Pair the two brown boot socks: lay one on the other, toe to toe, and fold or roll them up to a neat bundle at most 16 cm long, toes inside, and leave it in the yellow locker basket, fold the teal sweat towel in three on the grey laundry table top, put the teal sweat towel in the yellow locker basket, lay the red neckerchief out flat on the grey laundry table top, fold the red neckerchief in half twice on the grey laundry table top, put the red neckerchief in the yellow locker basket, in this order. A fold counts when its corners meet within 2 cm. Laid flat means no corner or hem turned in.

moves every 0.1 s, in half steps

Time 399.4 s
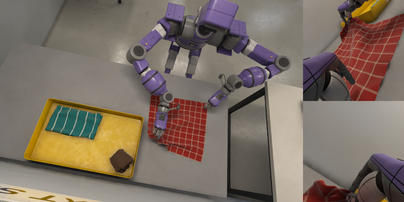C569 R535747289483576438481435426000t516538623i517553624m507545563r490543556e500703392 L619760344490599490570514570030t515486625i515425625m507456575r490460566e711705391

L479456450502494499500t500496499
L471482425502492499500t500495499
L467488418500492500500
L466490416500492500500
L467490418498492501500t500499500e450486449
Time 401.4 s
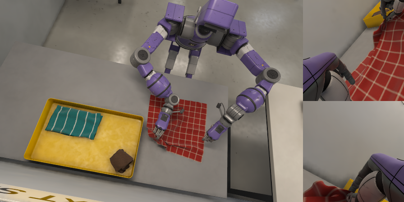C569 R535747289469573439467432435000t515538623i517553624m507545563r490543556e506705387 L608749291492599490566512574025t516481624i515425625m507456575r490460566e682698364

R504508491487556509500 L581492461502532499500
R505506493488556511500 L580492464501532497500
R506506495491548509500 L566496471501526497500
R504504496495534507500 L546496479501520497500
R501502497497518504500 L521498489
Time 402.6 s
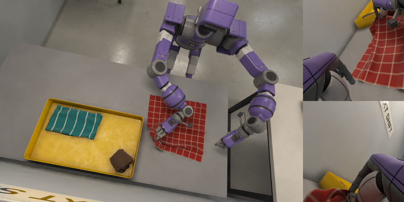C569 R535748287441564452450423460000t515538623i517553624m507545563r490543556e530713376 L625747284492599494581510557025t516481624i515425625m507456575r490460566e683704364

R488486508500508500500
R476470514500516500500e496480500
R467460519502520499500e495474498
R462456522503524501500e494476501
R455460525503528501500e494480501
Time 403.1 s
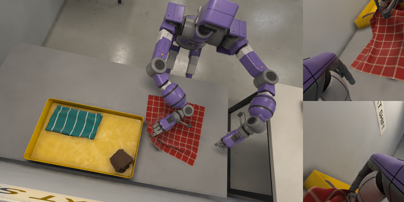C569 R528741292434565461445424466000t515538623i517553624m507545563r490543556e528709376 L625747284492599494581510557025t516481624i515425625m507456575r490460566e683704364

R449468524502530499500
R445478524501530497500
R445488524501530497500
R455512518502524495500
R471534513502516495500
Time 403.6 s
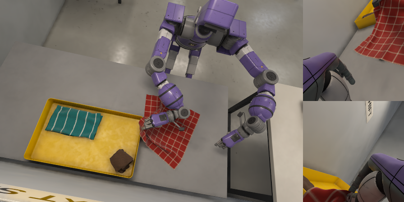C569 R514737298429567480436426481000t515538623i517553624m507545563r490543556e527708377 L625747284492599494581510557025t516481624i515425625m507456575r490460566e683704364

R500546504502508495500
R529544496500502496500
R543546492502500495500
R538548492503500492500e544522494
R525556496503500492500e534524496
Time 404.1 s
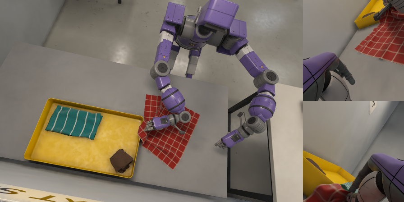C569 R519748298431571483432429482000t515538623i517553624m507545563r490543556e535715375 L625747284492599494581510557025t516481624i515425625m507456575r490460566e683704364

R511562499502500490500e521528501
R506564499504500482500
R513556498506500472500
R525536501508500467500
R537512502509500469500
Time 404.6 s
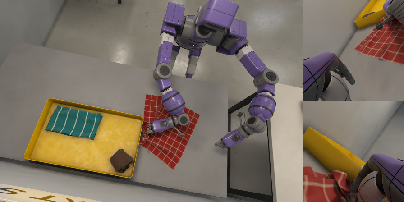C569 R525764298447584487419445480000t515538623i517553624m507545563r490543556e538720376 L625748284492599494581510557025t516481624i515425625m507456575r490460566e683704364

R536500500508500471500
R530500498504500478500
R524500499504500482500
R522500500505500484500
R513498500504500489500
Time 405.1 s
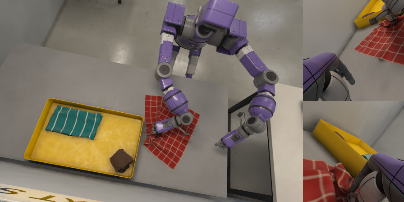C569 R533765298464593492410463477000t515538623i517552624m507545563r490543556e540718375 L625747284492599494581510557025t516481624i515425625m507456575r490460566e683704364

R505500502
hold
hold
hold
hold
R517500503501498493500
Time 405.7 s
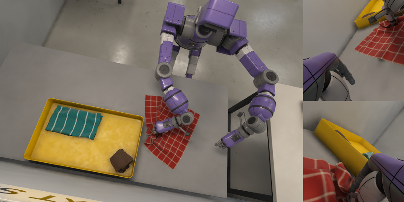C569 R534765298467594493409466477000t515538623i517552624m507545563r490543556e540718375 L625747284492599494581510557025t516481624i515425625m507456575r490460566e683704364

R535500507504494485500
R544498507503494480500
R539498507504496482500
R525500505502498490500
hold
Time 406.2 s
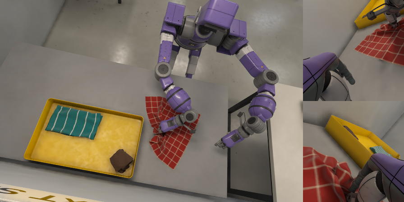C569 R544765300480598494406479473000t515538623i517552624m507545563r490543556e539718375 L625747284492599494581510557025t516481624i515425625m507456575r490460566e683704364

hold
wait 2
R500498500t502520492i503482492 L500498500
R500496500t501510496i501492496m500500502r500499503e497490499 L500496500
R500494500t500495500i499508500m500499504r500498508 L500494500
R500494500t499487501i497516501m499500508 L500494500
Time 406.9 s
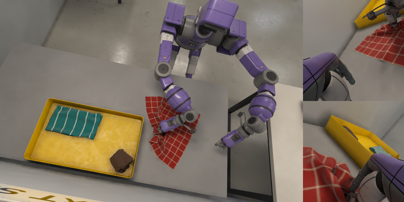C569 R544764300480598494406479473000t516538623i517553624m507545564r490542557e538717375 L625747284492599494581510557025t516481624i515425625m507456575r490460566e683703364

R500494500t499484502i498518502m499499508r500499506 L500494500
R500494500t500489501i499511501r500500504 L500494500
R500494500t500496500i500503500m500499504 L500494500
R500492500m500500502r500500501 L499496503
R499482498501496497500 L495500516498498501500
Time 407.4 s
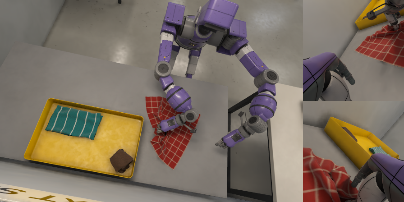C569 R544762300480598494406479473017t515524624i515570625m506543574r490541566e538716375 L625745284492599494581510557025t516481624i515425625m507456575r490460566e684703364

R497470499503490496500 L489506535498494501500
R490458503503478496500 L480512557498492501500e545488531
R480454505502464499500 L475514571499490503500
R470464506498454501500 L472510568499490503500
R465480506497450504500 L475506557499492503500
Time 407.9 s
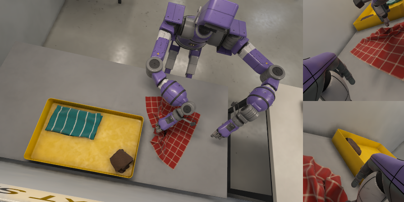C569 R540753301483598490416480450017t515524624i515570625m506543574r490541566e523711378 L620748298491599491576513563025t516481624i515425625m507456575r490460566e694701371

R463488507496448504500e407490543 L478504549501492502500
R462490510496446504500e410490548 L477504548501492502500
R464490509495448503500e417494553 L478502545501492502500
R466492508495452503500e425498556 L481504541500492500500
R472492507496462502500 L485502532500494500500
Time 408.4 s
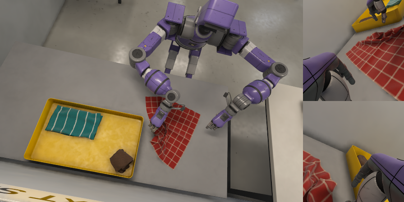C569 R532750302486597479445475420017t515524624i515570625m506543574r490541566e501710391 L615749309490599490572514568025t516481624i515425625m507456575r490460566e697699374

R479496504498472501500 L489502523500496500500
R491498500 L494500510
R498500501500496500500
R500500500
hold
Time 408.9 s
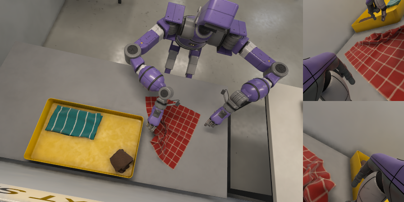C569 R528749303488596476460473412017t515524624i515570625m506543574r490541566e496710396 L613749313491599490570514570025t516481624i515425625m507456575r490460566e698700375

L496502502
L485510510
L467522523
L445536537e476504479
L430548544501500502500
